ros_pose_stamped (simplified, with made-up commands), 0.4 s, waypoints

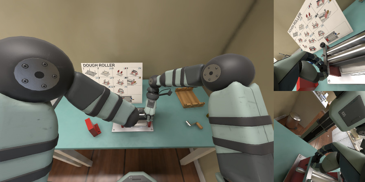R 424 -84 977, 1 1 -100, -95 31 -1, 21, tips 12 23 105, 20 56 106, 6 56 105, -8 34 55. L 424 83 977, -1 1 -100, -85 -52 0, 21, tips 13 -22 105, 20 -55 106, 5 -55 105, -8 -34 55. Base. Camera 135 -2 1481, 70 -1 -72, -2 -100 0
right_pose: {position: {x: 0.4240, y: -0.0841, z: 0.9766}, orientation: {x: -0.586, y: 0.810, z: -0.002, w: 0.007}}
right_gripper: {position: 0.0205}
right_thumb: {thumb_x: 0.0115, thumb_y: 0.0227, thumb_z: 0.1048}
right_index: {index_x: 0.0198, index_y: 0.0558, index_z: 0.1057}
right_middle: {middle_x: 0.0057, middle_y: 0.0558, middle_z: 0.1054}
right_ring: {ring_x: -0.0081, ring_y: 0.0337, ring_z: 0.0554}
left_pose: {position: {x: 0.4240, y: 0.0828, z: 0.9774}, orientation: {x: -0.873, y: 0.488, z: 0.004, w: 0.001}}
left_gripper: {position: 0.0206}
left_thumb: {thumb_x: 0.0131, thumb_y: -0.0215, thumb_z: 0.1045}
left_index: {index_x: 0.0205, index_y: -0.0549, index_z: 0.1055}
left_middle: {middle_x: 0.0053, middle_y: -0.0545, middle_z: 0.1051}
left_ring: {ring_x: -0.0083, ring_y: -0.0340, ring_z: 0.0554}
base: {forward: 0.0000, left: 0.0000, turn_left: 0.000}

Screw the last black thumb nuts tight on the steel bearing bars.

right_pose: {position: {x: 0.4239, y: -0.0845, z: 0.9775}, orientation: {x: -0.267, y: 0.964, z: 0.001, w: 0.006}}
right_gripper: {position: 0.0013}
right_thumb: {thumb_x: 0.0169, thumb_y: 0.0552, thumb_z: 0.0896}
right_index: {index_x: 0.0175, index_y: 0.0387, index_z: 0.0992}
right_middle: {middle_x: 0.0044, middle_y: 0.0402, middle_z: 0.0982}
right_ring: {ring_x: -0.0081, ring_y: 0.0337, ring_z: 0.0524}
left_pose: {position: {x: 0.4235, y: 0.0821, z: 0.9772}, orientation: {x: -0.646, y: 0.763, z: 0.004, w: 0.000}}
left_gripper: {position: 0.0018}
left_thumb: {thumb_x: 0.0162, thumb_y: -0.0533, thumb_z: 0.0909}
left_index: {index_x: 0.0174, index_y: -0.0387, index_z: 0.0991}
left_middle: {middle_x: 0.0044, middle_y: -0.0412, middle_z: 0.0983}
left_ring: {ring_x: -0.0083, ring_y: -0.0340, ring_z: 0.0522}
base: {forward: 0.0002, left: -0.0002, turn_left: 0.000}
